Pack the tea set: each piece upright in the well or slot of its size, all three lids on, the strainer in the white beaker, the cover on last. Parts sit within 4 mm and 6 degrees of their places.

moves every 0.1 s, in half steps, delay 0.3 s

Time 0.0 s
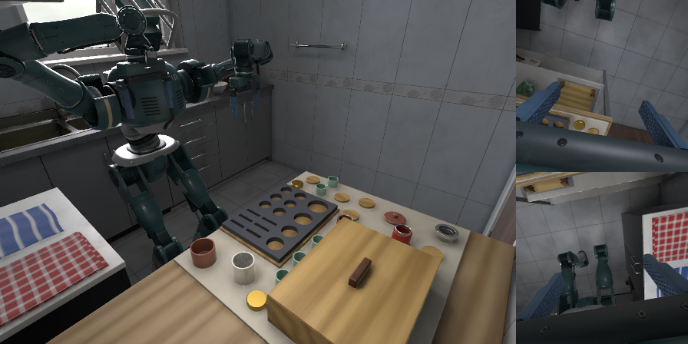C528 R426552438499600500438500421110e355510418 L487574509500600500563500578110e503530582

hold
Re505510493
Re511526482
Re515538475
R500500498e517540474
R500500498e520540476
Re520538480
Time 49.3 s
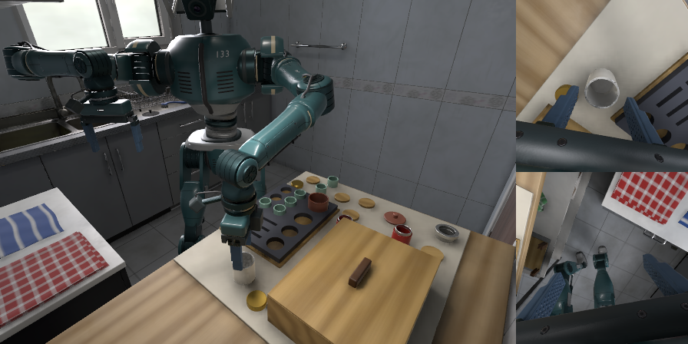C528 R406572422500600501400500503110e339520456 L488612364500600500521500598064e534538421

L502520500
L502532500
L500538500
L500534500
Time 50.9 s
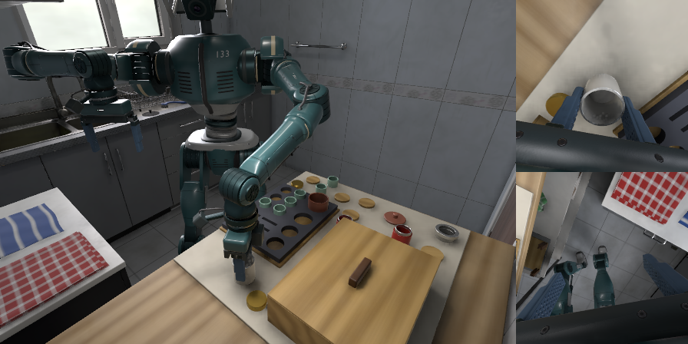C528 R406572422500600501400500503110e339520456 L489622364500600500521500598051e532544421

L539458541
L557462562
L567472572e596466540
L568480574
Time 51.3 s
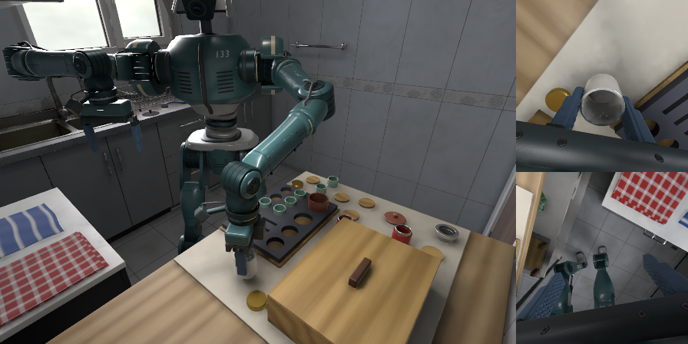C528 R406572422500600501400500503110e339520456 L491617367500600500521501598051e542539423

L568484576
L570488576
L570492576
L570498576
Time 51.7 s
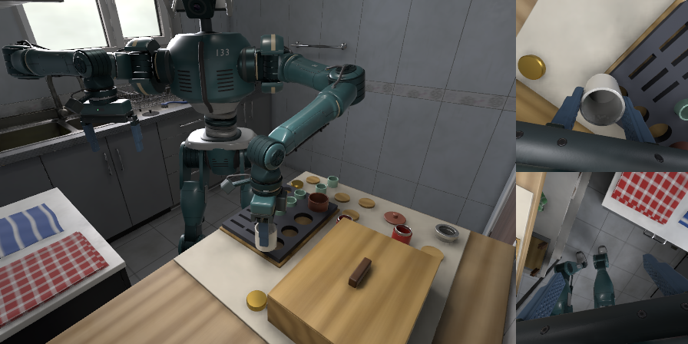C528 R406572422500600501400500503110e338519456 L506611383499600499521501598051e562533434

L568502574
L562508567
L542518549
L524524528
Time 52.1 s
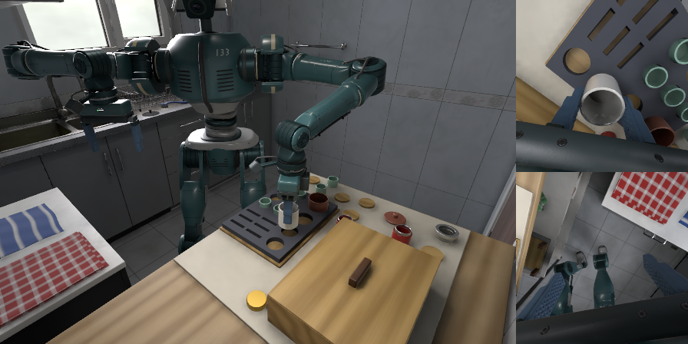C528 R406572422500600501400500503110e338519456 L521609400499600500521501598051e578532450

L513518512
hold
L500500500
hold
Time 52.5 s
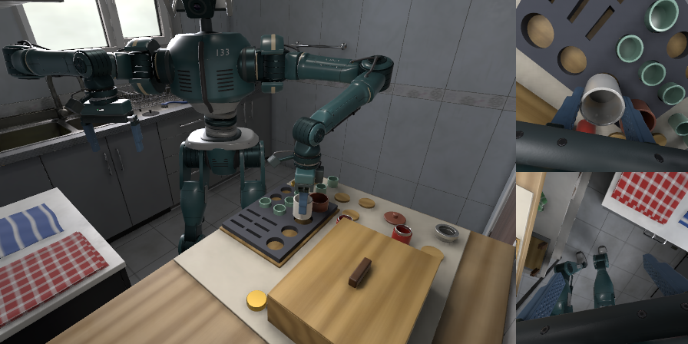C528 R406572422500600501400500503110e338519456 L529613409499600500521500598051e582533457

hold
L500502500
L502504500
L502508500
L500510500
L500510500
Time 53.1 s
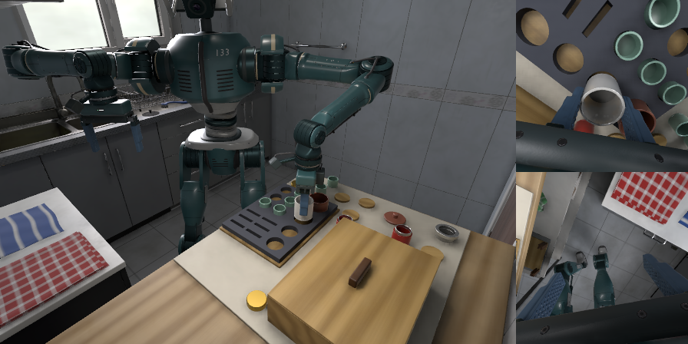C528 R406572422500600501400500503110e338519456 L529614409499600500521500598051e582533457

L500510500
L500510500
L500508500
L500508500
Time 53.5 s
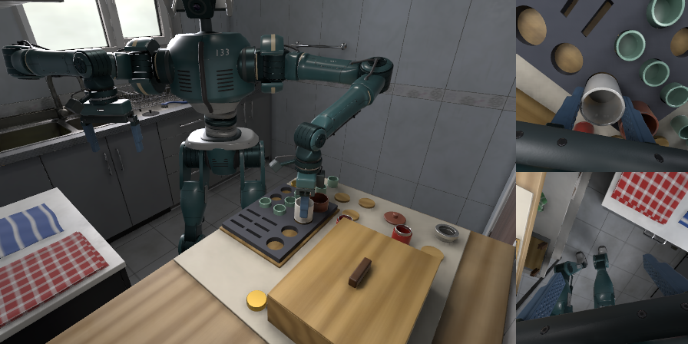C528 R406572422500600501400500503110e338519456 L529616409499600500521500598051e582534457

L500510500
L500510500
L500508500
L500506500498500498500
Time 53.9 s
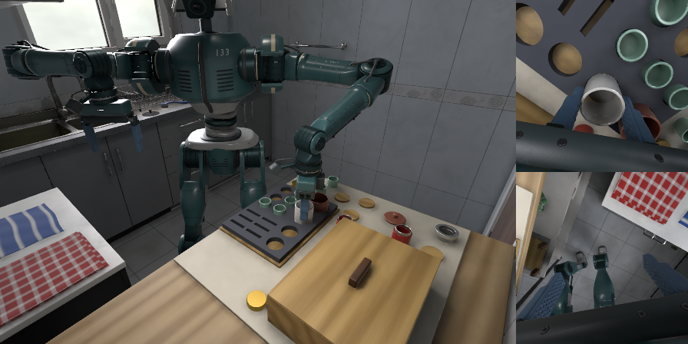C528 R406572422500600501400500503110e338519456 L529618409499600500521500598051e582535456

hold
hold
hold
L500500500500500500510
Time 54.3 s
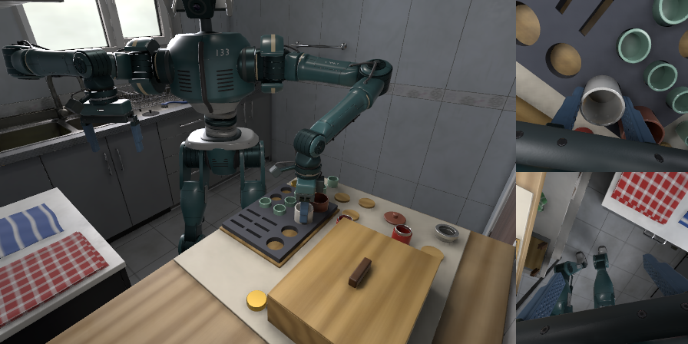C528 R406572422500600501400500503110e338519456 L529620409500600499521501598051e582536456

L500500500500500500505
hold
hold
L500486500
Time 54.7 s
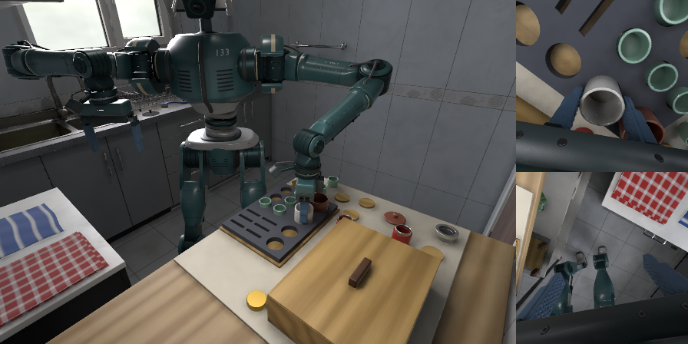C528 R406572422500600501400500503110e338519456 L529620409500600499521501598057e582536456

L500462500
L513440495500492500500
L536432487502478502500
L563444479502464502500
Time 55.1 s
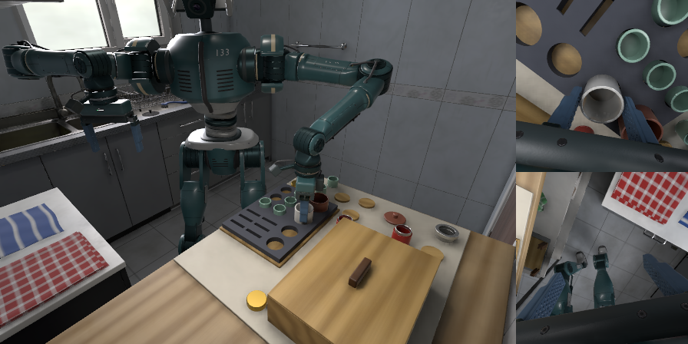C528 R406572422500600501400500503110e338519456 L529616409500600499521501598056e582534457

L586470471502454500500
L593498467502448500500
Re502500500 L588522468500450500500e507498513
L563536477500464500500
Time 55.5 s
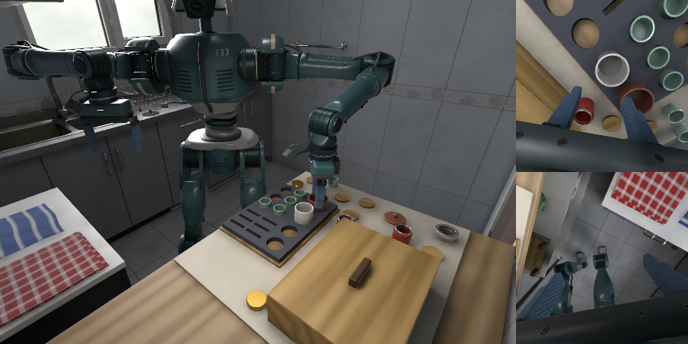C528 R406572422500600501400500503110e338519456 L542604405500600500497500600056e586531464

L531542490500482500500
L506536499
L500516500
hold
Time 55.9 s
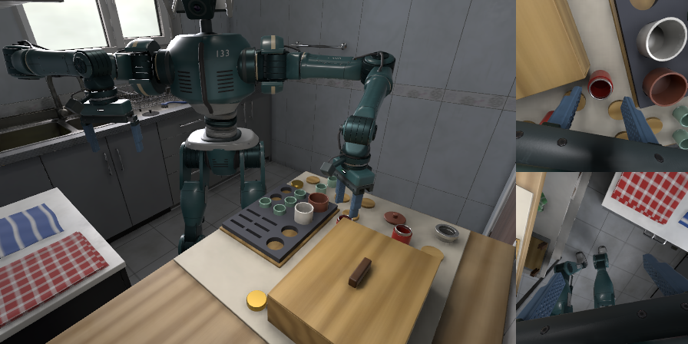C528 R406572422500600501400500503110e339519456 L556611400499600501470499595056e587532465

L500500500
hold
L500506500
L500512500500502498500
L500524500
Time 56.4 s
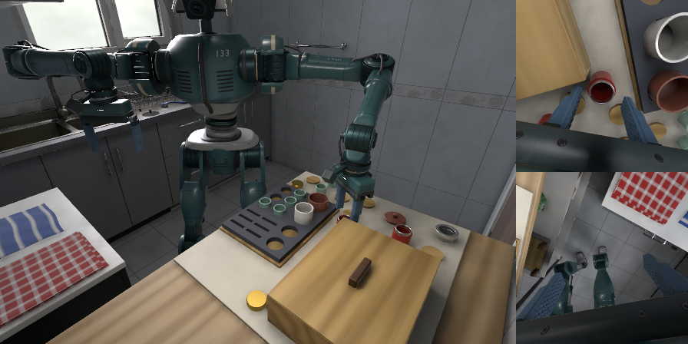C528 R406572422500600501400500503110e339519456 L556613400499600500470499595056e586533465

L502536500500500498500
L502540500
L500530500
L500520500
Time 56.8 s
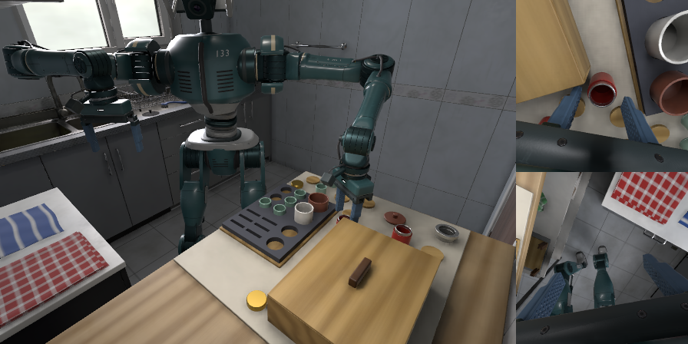C528 R406572422500600501400500503110e339519456 L556617400500600500471500596056e586534463

L500510500
L500506500500500500481
hold
hold
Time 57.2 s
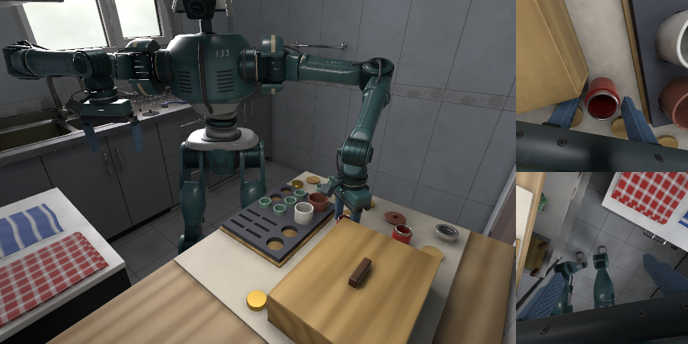C528 R406572422500600501400500503110e339519456 L556623400500600500470500596056e585536462

hold
hold
hold
L500486500498500500493
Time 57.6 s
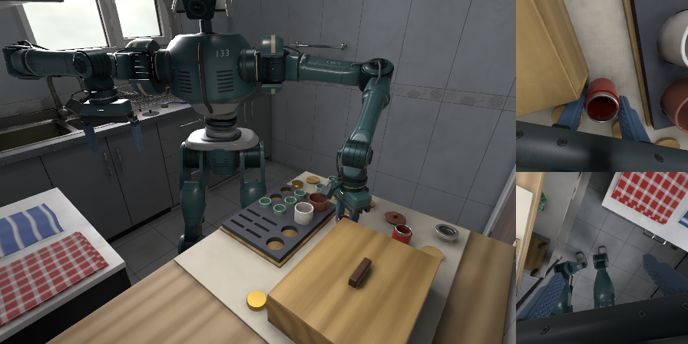C528 R406572422500600501400500503110e339519456 L556624400500600500470500596043e585536462

L500460500498500500504
L500434500500500500500
L498412500
L480410500502508500500
L448428496502520500500
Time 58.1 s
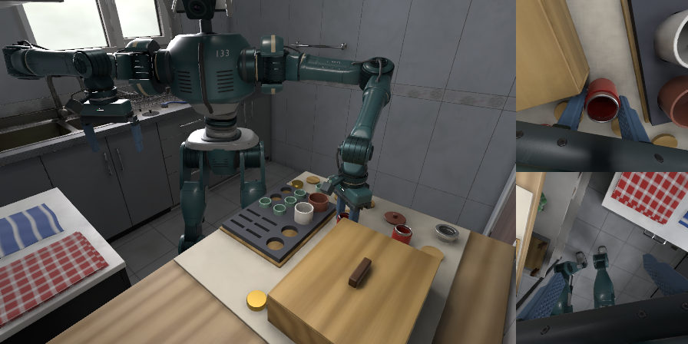C528 R406572422500600501400500503110e339519456 L556618400500600499470501595043e586534464

L421452493500530500500e481482465
L402474491500538500500e474480450
L398498490500540500500
L400518489500540500500
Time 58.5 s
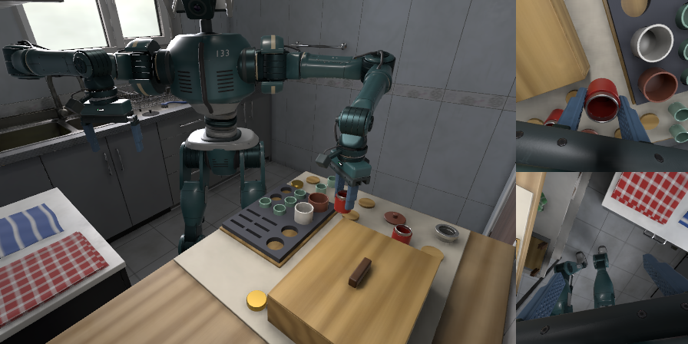C528 R406572422500600501400500503110e339519456 L549600399500600499480501598043e585530462

L411540491500536502500
L427560494500528502500
L452566495500518500500
L477558498500510500500
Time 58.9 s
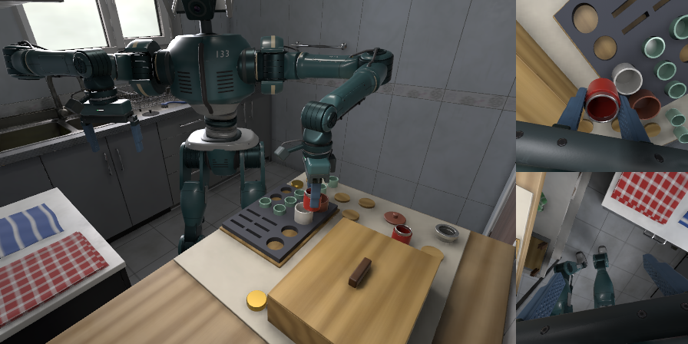C528 R406572422500600501400500503110e339519456 L527601397501600499510500599043e577530449

L494538499
L500516500
hold
hold
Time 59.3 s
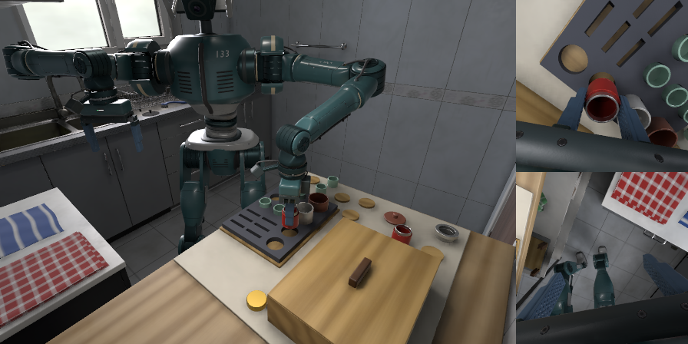C528 R406572421500600501400500503110e339519456 L518614396500600500522500598043e572534443

hold
L502502500
L502504500
L502506500498500498500
L500510500
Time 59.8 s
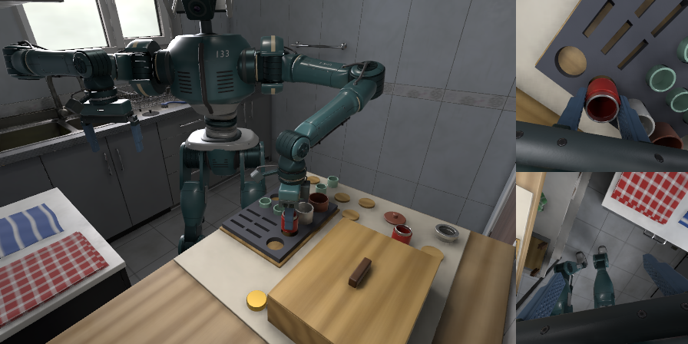C528 R406572422500600501400500503110e339519456 L518616396500600500522500598043e572535443

L500512500500500500500
L500510500
L500508500
L500508500
